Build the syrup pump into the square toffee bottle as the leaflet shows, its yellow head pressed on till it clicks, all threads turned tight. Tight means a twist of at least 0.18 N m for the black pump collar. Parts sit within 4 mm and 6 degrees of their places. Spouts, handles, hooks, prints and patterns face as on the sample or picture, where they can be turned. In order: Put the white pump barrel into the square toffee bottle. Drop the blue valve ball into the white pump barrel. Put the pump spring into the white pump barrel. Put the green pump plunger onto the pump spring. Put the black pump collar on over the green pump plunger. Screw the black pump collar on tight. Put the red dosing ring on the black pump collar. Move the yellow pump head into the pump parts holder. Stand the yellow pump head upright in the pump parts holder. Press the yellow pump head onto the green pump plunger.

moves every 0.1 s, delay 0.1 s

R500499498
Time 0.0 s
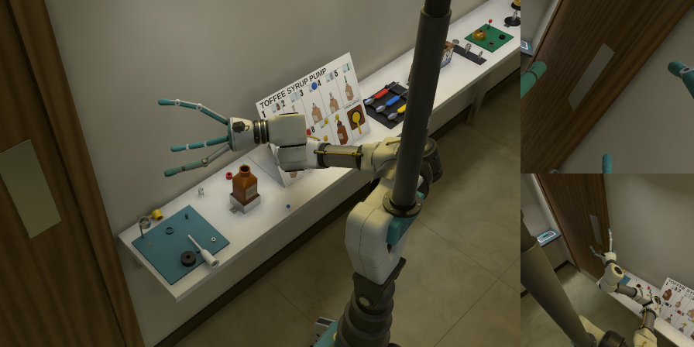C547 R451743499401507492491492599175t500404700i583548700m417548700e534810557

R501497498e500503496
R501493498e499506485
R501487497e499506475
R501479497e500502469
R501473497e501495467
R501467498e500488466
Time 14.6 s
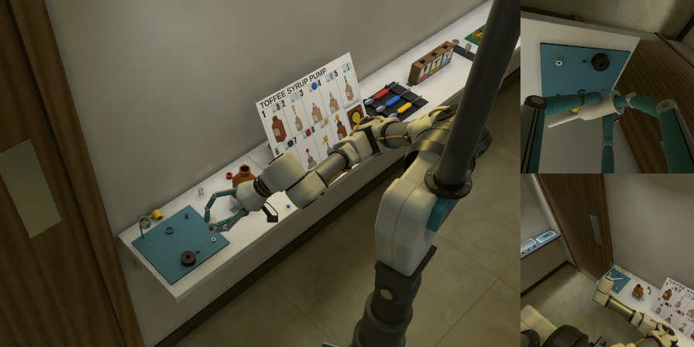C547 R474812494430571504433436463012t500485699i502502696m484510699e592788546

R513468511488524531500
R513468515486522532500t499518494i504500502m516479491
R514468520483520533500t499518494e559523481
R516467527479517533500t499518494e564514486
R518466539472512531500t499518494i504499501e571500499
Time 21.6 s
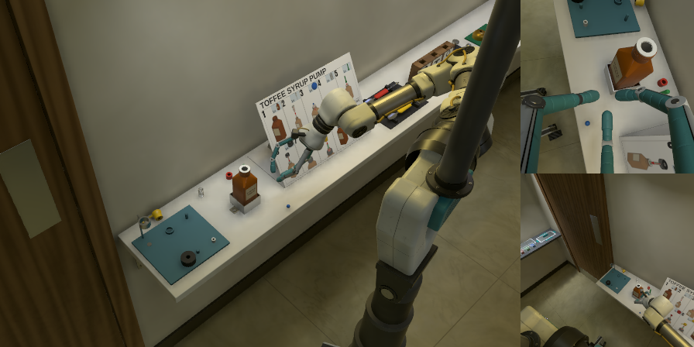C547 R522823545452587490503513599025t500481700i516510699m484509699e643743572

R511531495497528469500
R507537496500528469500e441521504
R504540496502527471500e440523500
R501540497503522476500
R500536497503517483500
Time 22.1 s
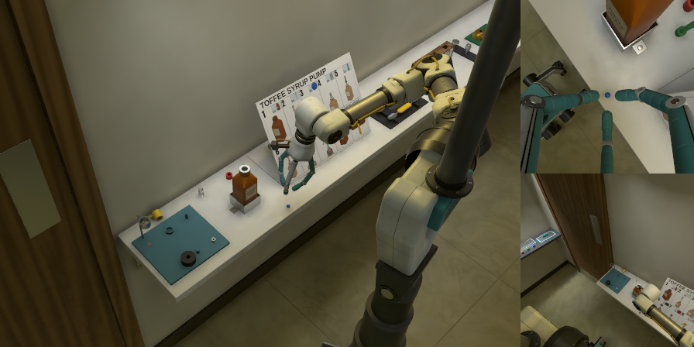C547 R528838545489599497543507590025t500481700i516510699m484509699e620752574

R500524498
R501513498
hold
hold
hold
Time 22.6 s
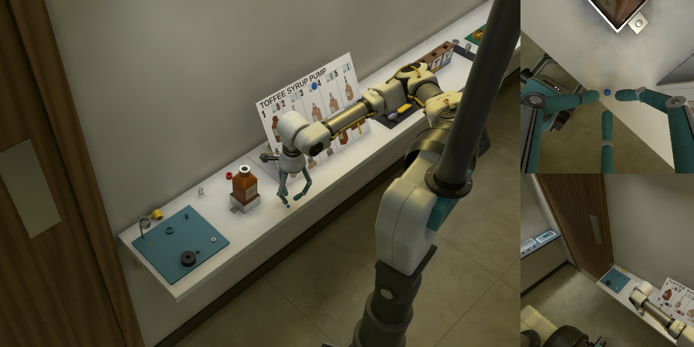C547 R529846544500600500554500584025t500481700i516510699m484509699e615756572

hold
R499507499
R499516499
R499522499
R500523498
R500519498
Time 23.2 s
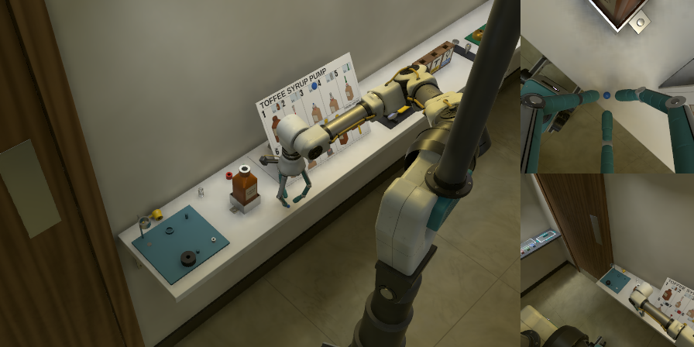C547 R529850545500600500554500584025t500481700i516510699m484509699e614758571

R500515498
hold
hold
hold
hold
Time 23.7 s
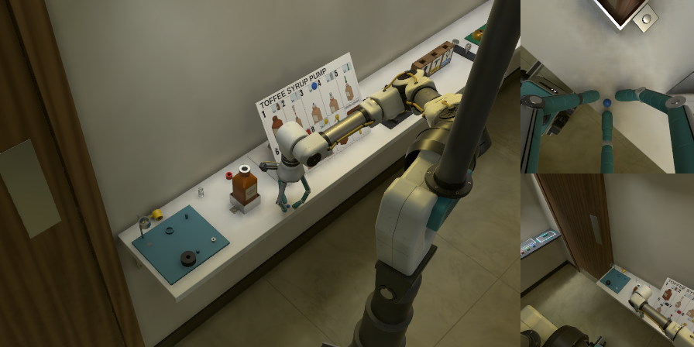C547 R529855544500600500554500584025t500481700i516510699m484509699e614760570

Rt500505500i496498500m504498500
hold
Rt500505500i496498500
Rt500505500i496498500m504498500
Rt500505500i496498500
Rt500505500i496498500m504498500
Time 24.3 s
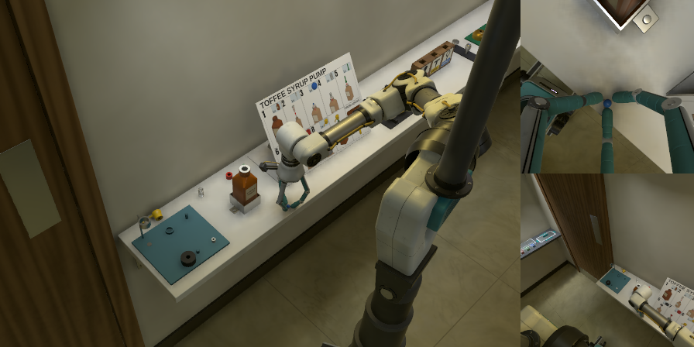C547 R529855544500600500554500584012t500488699i511507699m489507699e614760570

Rt500505500i496497500m504498500
Rt500502499i497498499m503498499
Rt500505498i493495497m507496497
hold
Rt500505498i494496498
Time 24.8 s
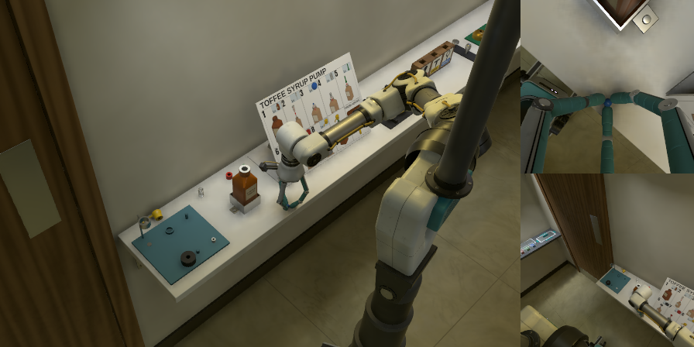C547 R529855544500600500554500584008t500490699i509506699m491506699e614760570

Rm506497498
hold
hold
R501487499500499499500
R501471499500497499500
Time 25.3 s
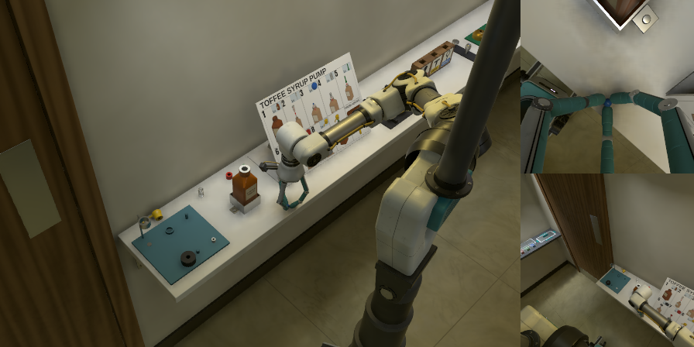C547 R529855544500600500554500584008t500491699i509505699m491506699e614760570

R497451499500493500500e501476510
R493437499500489500500
R484430500500484500500i493497497
R474430502500481499500
R462435503500478499500
